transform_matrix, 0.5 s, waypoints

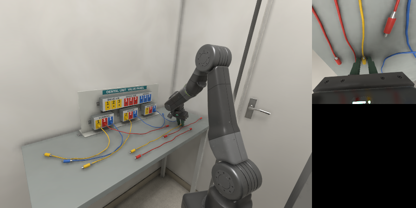R 585 -16 865, 24 -34 -91, 81 58 0, 21. Base. Camera -253 387 1298, 92 -23 -31, -22 -97 8
matrix: -0.527 0.814 0.244 0.585 0.739 0.580 -0.342 -0.016 -0.420 0.000 -0.907 0.865; gripper: 0.021
base: 0.000 0.000 0.000

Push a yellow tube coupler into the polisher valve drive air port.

matrix: -0.526 0.815 0.244 0.584 0.738 0.580 -0.344 -0.013 -0.422 -0.001 -0.907 0.871; gripper: 0.000
